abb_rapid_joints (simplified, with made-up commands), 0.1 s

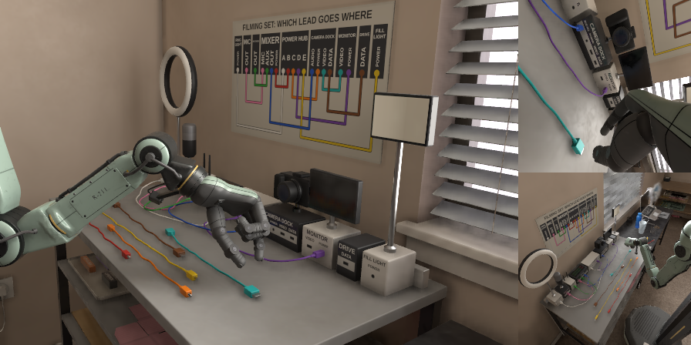R joints 29 7 121 2 -75 -48, 565 -273 874, 14 -55 -82, 99 15 6, 11, tips 19 35 148, 21 77 150, 8 52 90, -13 48 80. Torso joints 576. Base. Camera 209 -1006 1217, 44 87 -22, 89 -45 3
MoveAbsJ [28.5,6.5,120.6,1.9,-75.2,-47.9], v10, fine, tool0;
g_MoveTo 10.8;
Set_thumb [19.0,34.8,148.5];
Set_index [20.5,76.9,150.4];
Set_middle [7.8,52.5,89.7];
Set_ring [-13.4,48.0,79.8];
Set_torso [576.2];
Set_base [0.0,0.0,0.0];

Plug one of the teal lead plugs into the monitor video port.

MoveAbsJ [28.5,6.7,120.9,1.9,-75.7,-47.9], v150, fine, tool0;
g_MoveTo 10.7;
Set_thumb [19.2,35.3,149.2];
Set_index [20.1,77.3,150.4];
Set_middle [8.2,52.3,89.9];
Set_ring [-13.4,48.0,79.9];
Set_torso [563.7];
Set_base [0.1,0.0,0.0];
